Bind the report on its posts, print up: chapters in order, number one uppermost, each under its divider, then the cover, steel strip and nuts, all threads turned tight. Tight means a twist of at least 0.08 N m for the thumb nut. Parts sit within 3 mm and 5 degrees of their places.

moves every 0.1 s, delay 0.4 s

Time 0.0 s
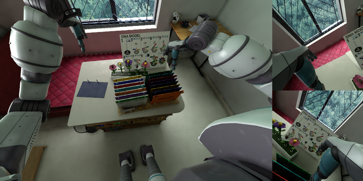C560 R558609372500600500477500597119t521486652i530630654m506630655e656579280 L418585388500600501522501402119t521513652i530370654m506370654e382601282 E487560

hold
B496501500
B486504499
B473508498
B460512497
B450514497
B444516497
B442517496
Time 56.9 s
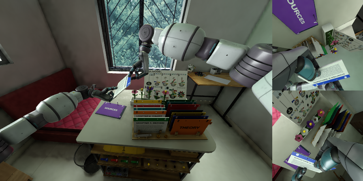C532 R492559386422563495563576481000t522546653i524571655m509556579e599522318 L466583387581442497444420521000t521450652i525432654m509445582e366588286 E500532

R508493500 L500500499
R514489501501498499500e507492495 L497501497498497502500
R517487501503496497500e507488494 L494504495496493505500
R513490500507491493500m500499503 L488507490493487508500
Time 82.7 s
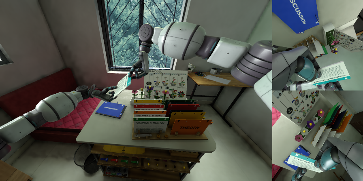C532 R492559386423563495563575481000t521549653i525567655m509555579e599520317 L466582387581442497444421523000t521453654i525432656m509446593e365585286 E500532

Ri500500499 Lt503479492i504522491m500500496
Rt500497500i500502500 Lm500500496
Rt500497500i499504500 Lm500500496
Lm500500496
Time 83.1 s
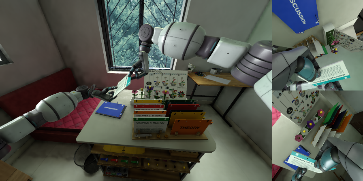C532 R492559386423563495563575481000t521547653i525569655m509555579e599520317 L466582387581442497444421523000t521452653i525434655m509446589e365585286 E500532

Ri500501500
R501499500 Lm500500496
R504496500
R508493500
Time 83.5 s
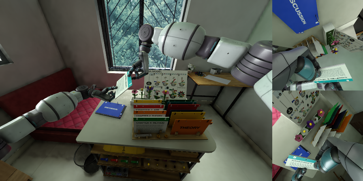C532 R492559386423563495563575481000t521544653i524572655m509555579e599520317 L466582387581442497444421523000t522452653i528434655m509446584e365585286 E500532

R513490501501499499500 L498501497499497501500t503479492m500498498
R516488501503496497500e506490495 L494503494497493504500
R514490500507490494500m500498504e504487495 L488507490493487508500
R508495499511485490500m500499509e498484497 L484509487491483512500
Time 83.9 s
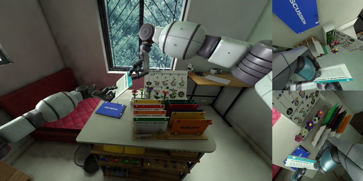C532 R494557386423563495563575481000t521544653i524572655m509555579e600519317 L466582387581442497444421523000t522452653i528434655m509446580e366585286 E500532

R502501498514482486500i499501500m500499509 L481510485489480514500
R500504498516479484500m500500503 L481511484488478514500
R500505498517478484500i500501500m500500503 L482512484488478515500
R499506498517478485500 L484511485489479515500
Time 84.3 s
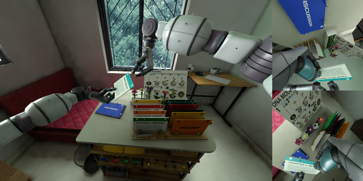C532 R500554386428568492569572494000t521544653i524572655m509554582e601516315 L463585385585449513448417521000t522452653i528434655m509444578e358583279 E500532

R499506498516480486500m500500503 L486509487489481514500t504479492e482460479
R499506498514482487500m499501503 L487509488490482512500e487462485
R500505498512482488500e502490495 L488508490491483511500e491468488
R500505498510481490500e505492495 L489508490490484511500
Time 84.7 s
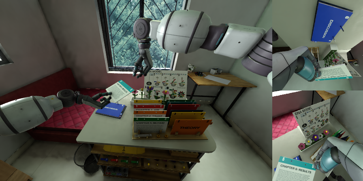C532 R501556386448585490579552533000t521544653i524573655m509553589e600510314 L455592380584473548460411521000t522452653i528434655m509444578e343570262 E500532

R500505498508481492500m500500501 L489507491490485511500
R500506499506480492500 L490508491491484511500
R501507499505478492500 L489509491491483512500
R501507499505476492500e511501495 L489510491490482512500
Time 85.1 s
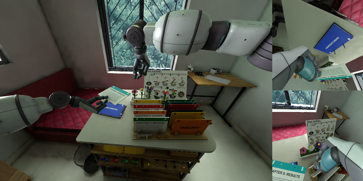C532 R502559385468595496572527564000t521544653i524573655m508554592e600506313 L449596376570495571469408524000t523452653i528434655m509444578e337554255 E500532

R501508499505473492500e512500494 L489513492490482512500t505479492
R501509498504472491500 L490517493491484511500
R501513498504473492500 L493523495494489507500
R500519498504477493500 L496529498497493504500
